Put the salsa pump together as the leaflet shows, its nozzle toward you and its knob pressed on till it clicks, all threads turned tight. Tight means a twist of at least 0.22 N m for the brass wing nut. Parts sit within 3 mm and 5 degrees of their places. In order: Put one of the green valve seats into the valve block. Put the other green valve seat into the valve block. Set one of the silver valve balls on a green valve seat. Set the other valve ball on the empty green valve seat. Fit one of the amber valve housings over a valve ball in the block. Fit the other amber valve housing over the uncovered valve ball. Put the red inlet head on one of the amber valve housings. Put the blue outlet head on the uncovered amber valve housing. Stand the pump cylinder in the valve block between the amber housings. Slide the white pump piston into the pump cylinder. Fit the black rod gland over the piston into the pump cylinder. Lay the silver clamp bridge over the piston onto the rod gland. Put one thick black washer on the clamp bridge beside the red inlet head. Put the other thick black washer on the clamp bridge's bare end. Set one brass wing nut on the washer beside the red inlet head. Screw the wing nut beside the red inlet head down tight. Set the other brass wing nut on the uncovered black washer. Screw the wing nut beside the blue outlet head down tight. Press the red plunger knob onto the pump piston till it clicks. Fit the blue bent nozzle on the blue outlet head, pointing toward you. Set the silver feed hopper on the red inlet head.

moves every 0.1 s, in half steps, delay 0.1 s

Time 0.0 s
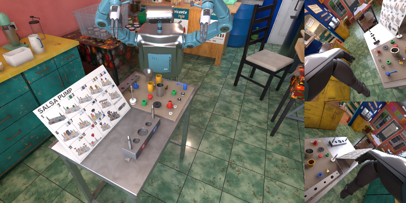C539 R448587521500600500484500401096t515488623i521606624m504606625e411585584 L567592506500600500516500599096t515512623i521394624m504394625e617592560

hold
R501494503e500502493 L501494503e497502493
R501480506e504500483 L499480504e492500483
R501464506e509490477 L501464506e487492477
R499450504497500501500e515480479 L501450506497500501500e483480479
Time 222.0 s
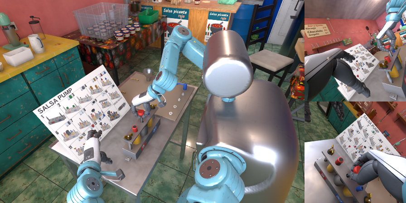C539 R482642399499600500403499523006t515538621i521555622m504563623e529579462 L449637354509577564540556427096t515512623i521394624m504394625e492620246

R499512504t502519492i500492497m501491497
Rt501516494i499494498m501492498
R499502502500500500500t500512496i499497499m501493499
Rt500510497i499498500m500494499
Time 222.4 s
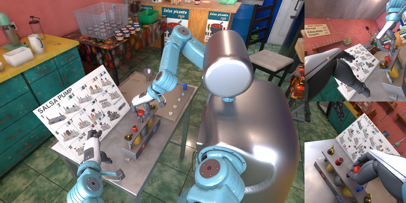C539 R482642399499600500403499523006t515538622i521555623m504563623e529578462 L449637354509577564540556427096t515512623i521394624m504394625e492620246

R499506504499500497500t500508497i500498499m500495498
Rt500504499i500499500m500498499
Rt500501500i500500499m500501500
Rt500499500i500501500m500501500
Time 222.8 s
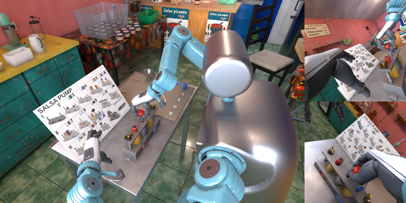C539 R482642399499600500403499522008t515536622i521556623m504563623e529578462 L449637354509577564540556427096t515512623i521394624m504394625e492620246

Rt500499499i500502500m500502500
Rt500498499i500503500m500503500
Rt500495500i500506501m500505500
Rt500485502i500516502m500511501
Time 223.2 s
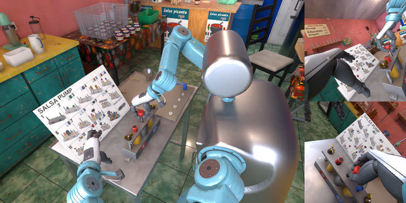C539 R482642399500600500403500522012t515535621i521558622m504566624e529579462 L449637354509577564540556427096t515512623i521394624m504394625e492620246

Rt500484502i499521502m500511501
Rt500487502i500515502m500507501
Ri500506501
hold
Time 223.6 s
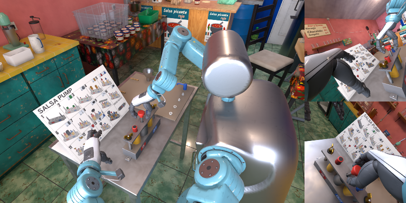C539 R482642400500600500403500523044t515519624i521578625m504577625e529579463 L449637354509577564540556427096t515512623i521394624m504394625e492620246

hold
R500484500
R500462500
R507440512500494500500
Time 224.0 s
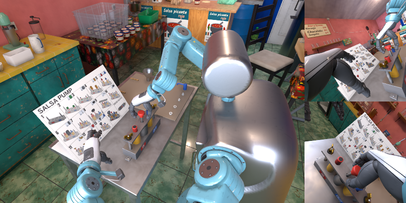C539 R482640400500600500403500523045t515517624i521577625m504577625e530577463 L449637354509577564540556427096t515512623i521394624m504394625e492620246

R518430527500484500500t500502500i500498500m500499500
R536450554500468500500m500500501
R552482577500456500500t501513498i500492499m500497500e601534593
R560506589498450499500t500502500i500497500m500497500e620556597
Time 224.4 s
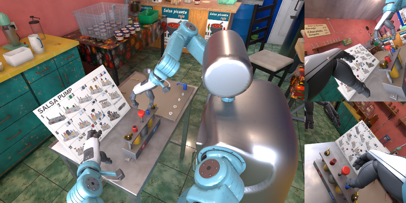C539 R487629408500600500400500506042t515519624i521575625m504576625e545579476 L449637354509577564540556427096t515512623i521394624m504394625e492620246

R561516588498448499500t500508499i500494499m500496499
R560522587501446498500t499496501i500501500m500498500
R558524588503446499500
R560526589500448500500i500503501
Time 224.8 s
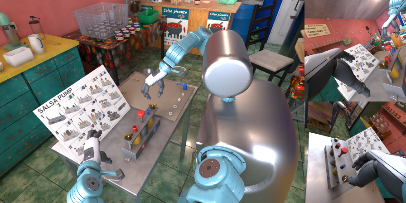C539 R500632426500600500405500468033t515524624i521571625m504573625e573594492 L449637354509577564540556427096t515512623i521394624m504394625e492620246

R560526589500448500500
R558524588501448498500
R558524588501448498500
R560524587501446498500
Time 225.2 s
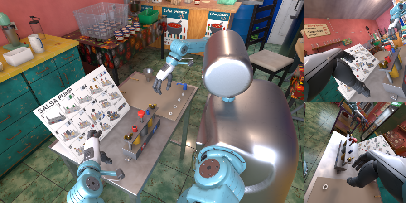C539 R513637445500600499423499436037t515521624i521573626m504573625e594606493 L449637354509577564540556427096t515512623i521394624m504394625e492620246

R561524588503446499500
R560524589503446499500
R560526589501446498500
R558526588501446498500
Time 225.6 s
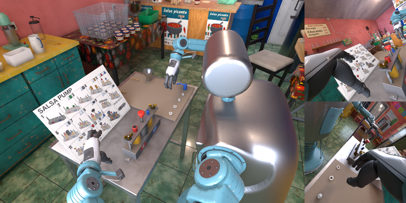C539 R526642463500600499453499412037t515521624i521573626m504573625e603609491 L449637354509577564540556427096t515512623i521394624m504394625e492620246

R558524588503448499500
R558526588504448498500
R560528589502446497500
R558532588502446497500
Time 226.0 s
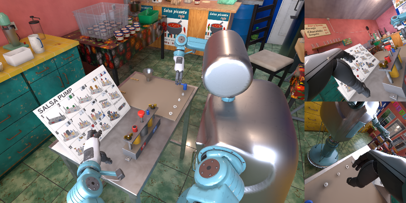C539 R538648482499600499489499401037t515521624i521573626m504573625e604610491 L449637354509577564540556427096t515512623i521394624m504394625e492620246

R556538584502450497500
R546544570504458498500
R536548554504466498500
R522542532504478498500
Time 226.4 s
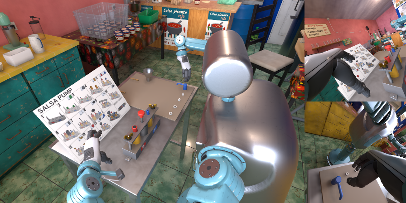C539 R549656498500600499522499402037t515521624i521573626m504573625e602611491 L449637354509577564540556427096t515512623i521394624m504394625e492620246

R508532513
R501518503
R499508502501500498500
hold
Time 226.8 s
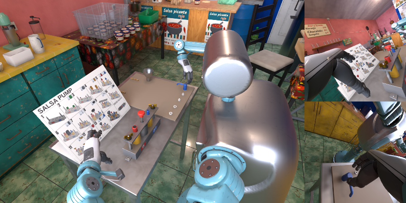C539 R551662501500600500528500404037t515521624i521573626m504573625e601611491 L449637354509577564540556427096t515512623i521394624m504394625e492620246

R500500500
hold
hold
R498510499
R496524499
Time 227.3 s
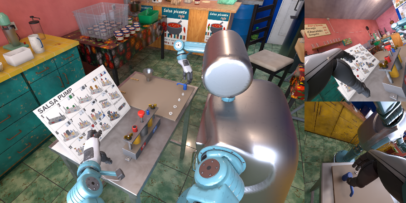C539 R551662501501600500528500404037t515521624i521573626m504573625e601611491 L449637354509577564540556427096t515512623i521394624m504394625e492620246

R496534499
R497536501t500503500i500497500m500498500
R500528500t500505500i500494500m500495500
R500518500
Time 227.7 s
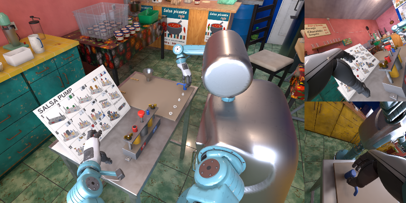C539 R550669501501600500528500404033t515523624i521571626m504571625e600612492 L449637354509577564540556427096t515512623i521394624m504394625e492620246

R500510500t500505500i500494500m500495500
Rt500504500i500494500m500495500
Rt500504500i500494500m500495500
Rt500504500i500494500m500495500
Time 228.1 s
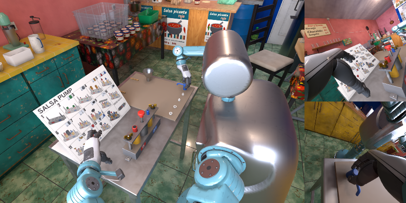C539 R550671501501600500528500404021t515528624i521563626m504564625e600612492 L449637354509577564540556427096t515512623i521394624m504394625e492620246

Rt500504500i500494500m500495500
Rt500501500i500498499m501500500
Rt501508498i499494498m500498499
R500500500t501515495i499490496m500496498
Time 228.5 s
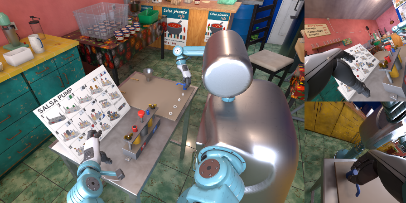C539 R550671501501600500528500404018t515529625i521561626m504563625e600612492 L449637354509577564540556427096t515512623i521394624m504394625e492620246

Rt502520493i499487495m500494497
hold
Rt502519494i499486495m501493497
hold
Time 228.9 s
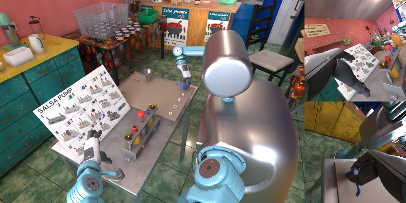C539 R550671501501600500528500404016t515531624i521560625m504562625e600612492 L449637354509577564540556427096t515512623i521394624m504394625e492620246

R500496500
R500480500
R498456499
R490428493500508500500
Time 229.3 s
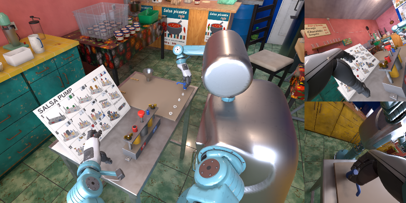C539 R550666501501600500528500404016t515531624i521560625m504562625e600612492 L449637354509577564540556427096t515512623i521394624m504394625e492620246

R481408485500520500500
R467410470500536500500
R452422457500552500500
R442440451500562500500
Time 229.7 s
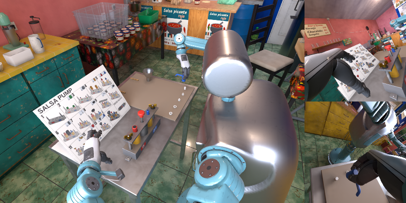C539 R543648495501600501504501400016t515531624i521560625m504562625e601610491 L449637354509577564540556427096t515512623i521394624m504394625e492620246

R440456447499566502500
R440470447499568502500
R440476447499570502500
R438480446499570502500
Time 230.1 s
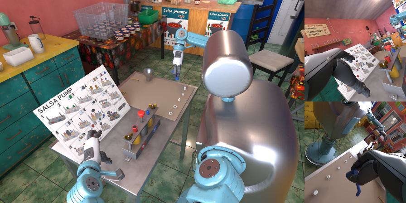C539 R531640484501600501456501410016t515531624i521560625m504562625e604609491 L449637354509577564540556427096t515512623i521394624m504394625e492620246

R439482444499568502500
R442484443499568502500
R445484443499568502500
R447484440499568502500
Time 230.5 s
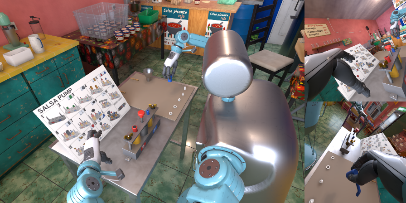C539 R519636472501600500419501442016t515531624i521560625m504562625e604609490 L449637354509577564540556427096t515512623i521394624m504394625e492620246

R449484436499568502500
R452484436502568501500
R453484434500568500500e433476513 Le500502500
R457482432499568502500
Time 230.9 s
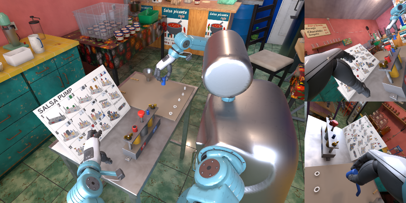C539 R508633458501600501401501487016t515531624i521560625m504562625e593606493 L449637354509577563540556427096t515512623i521394624m504394625e492620246

R460480431499568502500
R461482430499568502500
R462482428499570502500
R466484426499570502500
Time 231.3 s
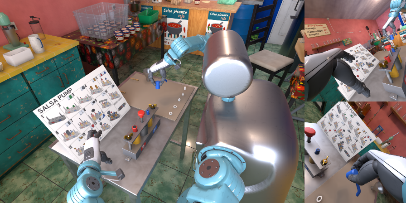C539 R500629443501600500407500536016t515531624i521560625m504562625e567596491 L449637354509577563540556427096t515512623i521394624m504394625e492620246

R467484424499568502500e365420432
R468488423499566502500e384404411
R468490423500568500500e404396393
R470500424500568500500e421402378
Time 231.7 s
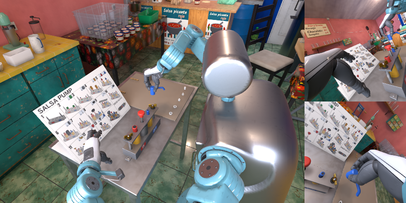C539 R493626427500600500435500576016t515531624i521560625m504562625e542577473 L449637354509577563540556427096t515512623i521394624m504394625e492620246

R470512426500566500500e436418374
R476532440499554502500e452444390
R483546457499538502500e465468416
R490544479499520502500e478490454
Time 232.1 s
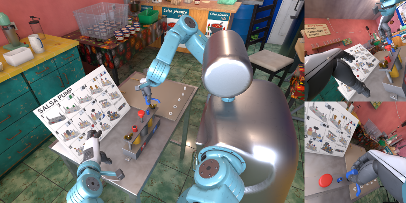C539 R488632414500600500470500595016t515531624i521560625m504562625e531564450 L449637354509577564540556427096t515512623i521394624m504394625e492620246

R497530493
R500516500
hold
hold
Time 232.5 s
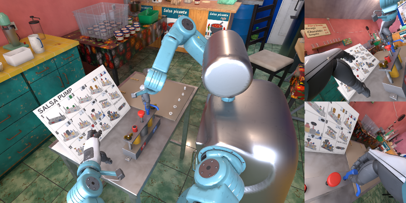C539 R488636413500600500473500596016t515531624i521560625m504562625e529565448 L449637354509577564540556427096t515512623i521394624m504394625e492621246

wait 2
R501500498498500499500
R501502498499502497500
R499504497499502497500
hold
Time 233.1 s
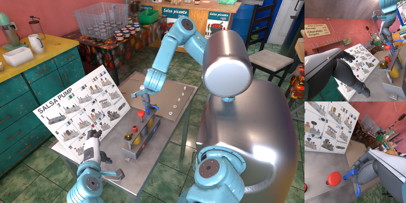C539 R488637413501600500474501596016t515531624i521560625m504562625e529565448 L449637354509577564540556427096t515512623i521394624m504394625e492620246

R500506500
R502508501
R500510500
R500510500
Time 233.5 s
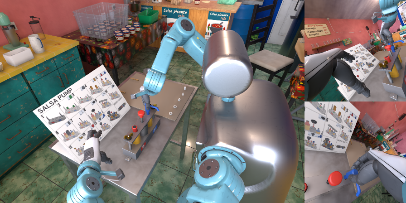C539 R488638413501600499474501596016t515531624i521560625m504562625e528566448 L449637354509577564540556427096t515512623i521394624m504394625e492620246

R500512500
R500510500
R500510500
R500510500
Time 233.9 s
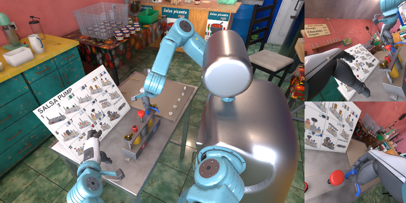C539 R488640413501600499473501596016t515531624i521560625m504562625e527567448 L449637354509577564540556427096t515512623i521394624m504394625e492620246

R500510500
R500510500
R500510500
R500510500
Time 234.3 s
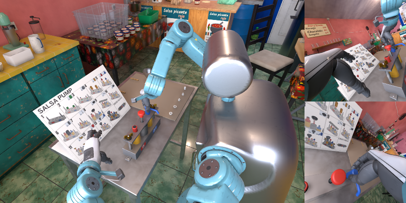C539 R488643413501600499474501596016t515531624i521560625m504562625e526568448 L449637354509577564540556427096t515512623i521394624m504394625e492620246

R500508500
hold
hold
Rt502515495i499491497m500495498
Rt501505499i500497499m500498500
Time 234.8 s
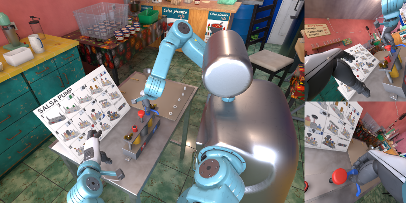C539 R488643413501600499474501596016t515531624i521560625m504562625e526568448 L449637354509577564540556427096t515512623i521394624m504394625e492620246

Rt500499500i500501500m500501500
Rt500499500i500501500m500501500
Rt500498500i500502500m500502500
Rt500498500i500502500m500502500
Rt500494500i500507500m500506500
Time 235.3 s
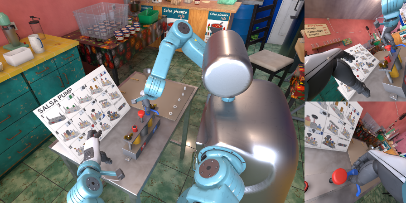C539 R488644413501600499473501596021t515528624i521563626m504565625e526568448 L449637354509577564540556427096t515512623i521394624m504394625e492621246

Ri500507500m500506500
Rt500497500m500504500
hold
R500498500
R500480500
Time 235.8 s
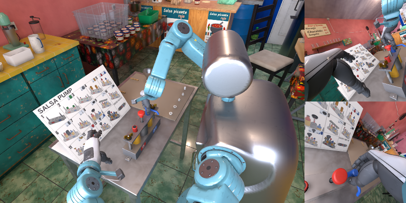C539 R488644413501600499473501596032t515524624i521570626m504570625e526568448 L449637354509577564540556427096t515512623i521394624m504394625e492621246

R500462507
R500460539500492500500
R501470573500482500500t500497500i500503500m500503500
R501486598500476500500t500492500i500508500m500508500e565504586
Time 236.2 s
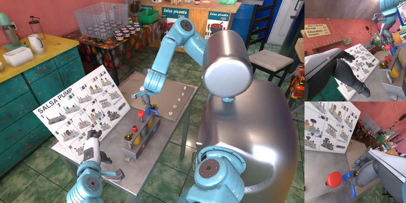C539 R488637418501600499470501595032t515524624i521570626m504570625e533566455 L449637354509577564540556427096t515512623i521394624m504394625e492620246

R501498605500474500500t500486500i500513500m500513500e571514587
R501502605500474500500t501483500i500517500m500516500e577524586
R500504607500476500500t501482500i500518500m500518500e578534580
R500506607500476500500t500485500i500514500m500514500e581538572
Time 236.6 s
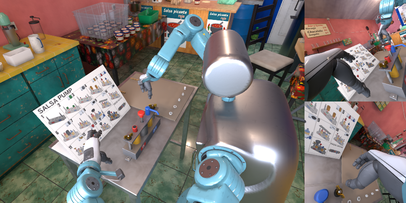C539 R488636440501600499452501588062t515509624i522585626m504585625e549571474 L449638354509577564540556427096t515512623i521394624m504394625e492621246

R500506607502474501500t500491500m500509500
R501504605502474501500
R503506606502474501500
R502508608500474500500
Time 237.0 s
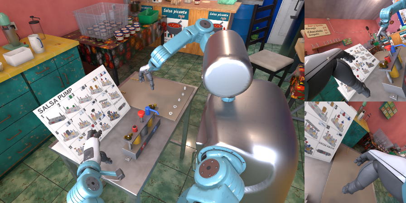C539 R488637463501600499437501578085t515497624i522596626m504597625e566581486 L449637354509577564540556427096t515512623i521394624m504394625e492620246

R500506607500474500500e567542526
R500506607502474501500
R501504605502474501500
R501506605502474501500
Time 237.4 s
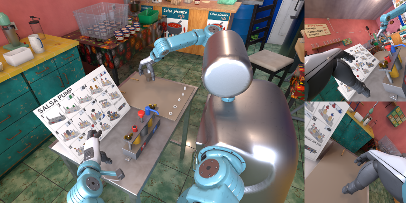C539 R488639486501600499423501564085t515497624i522596626m504597625e578591491 L449637354509577564540556427096t515512623i521394624m504394625e492621246

R500506607502474501500
R500508607502476501500
R501508605502476501500e501510503
R501514605502474501500e490502500
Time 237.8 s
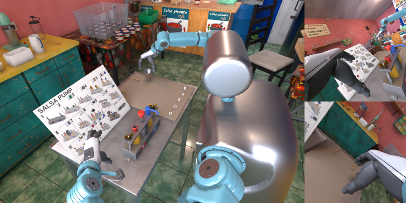C539 R488640508500600499413501549085t515497624i522596626m504597625e582595492 L449637354509577564540556427096t515512623i521394624m504394625e492620246

R502520600502474501500e476510503
R500532585503480499500e472516502
R499538562503486499500
R499532533502492501500
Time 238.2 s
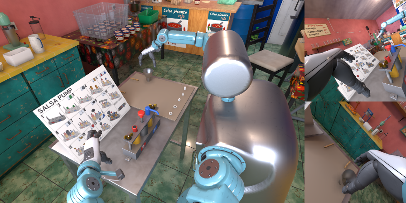C539 R488645528500600500406501534085t515497624i522596626m504597625e576598493 L449638355509577564540556427096t515512623i521394624m504394625e491621246

R501524513
R502514501
hold
R500502500
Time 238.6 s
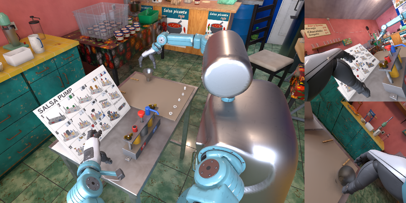C539 R488650530500600500405500532085t515497624i522596626m504597625e576599493 L449637354509577564540556427096t515512623i521394624m504394625e492621246

hold
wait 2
R498510499
R498524499
R498534499
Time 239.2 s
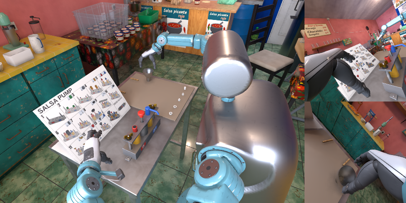C539 R488651530500600500405500532085t515497624i522596626m504597625e575600493 L449637354509577564540556427096t515512623i521394624m504394625e492621246

R500538500t500503500i500499500m500498500
R500530500t500508500i500493500m500492500
R500520500500498500500t500512500i500490500m500488500
Rt500511500i500490500m500488500
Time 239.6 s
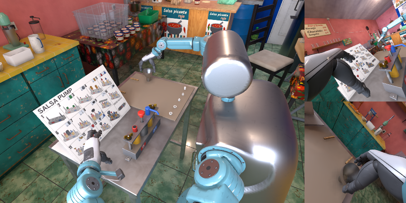C539 R487658530500600500405500532076t515502625i522592626m504592625e575602493 L449637354509577564540556427096t515512623i521394624m504394625e492621246

Rt500501500i500497500m500495500
Rt500504500i499500500m500500499
Rt500513500i499495500m500498499
Rt501522499i499490500m500496499
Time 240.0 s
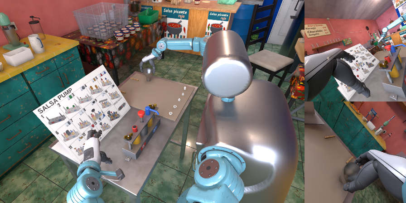C539 R487659530500600500405500531070t515504624i521589626m504588625e575602493 L449637354509577564540556427096t515512623i521394624m504394625e492621246

Ri500488500m500494500
Rt501521498i500487499m500491499
hold
R500498500
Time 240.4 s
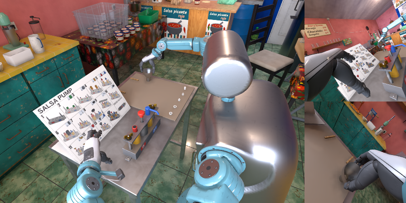C539 R487659530500600500405500531067t516506624i522588625m504588625e575602493 L449637354509577564540556427096t515512623i521394624m504394625e492621246

R500480500i499487500
R499456494
R498436472e509472497 Le500498500
R495426443500498500500
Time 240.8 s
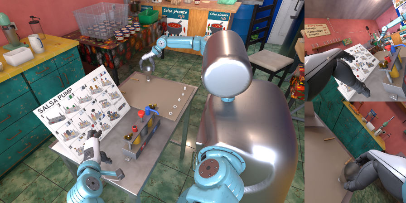C539 R487651528500600500405500531067t516506624i521588625m503588625e576599493 L449637355509577564540556427096t515512623i521394624m504394625e491620246

R492434419500496500500
R491450404500494500500
R489460398498494499500
R489464396498494499500
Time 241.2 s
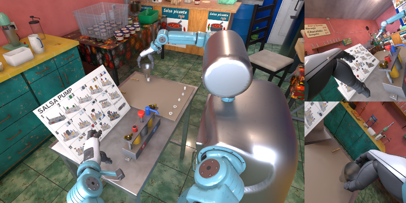C539 R486639509500600500404500528067t516506624i521588625m503588625e580596492 L449637354509577564540556427096t515512623i521394624m504394625e491620246

R490468394500494500500e499476494
R490468394500494500500t499521499
R490468394498494499500
R490470394498494499500
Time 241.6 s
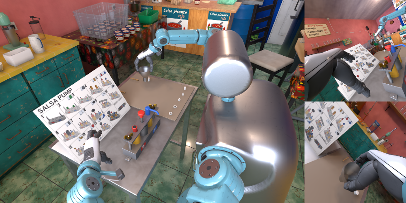C539 R484632486500600500403500524067t515506624i521588626m503588625e579591491 L449637354509577564540556427096t515512623i521394624m504394625e491620246

R490470394498494499500
R490468394500494500500e470460484
R490468394500494500500e466452479
R490470394498494499500e461452476
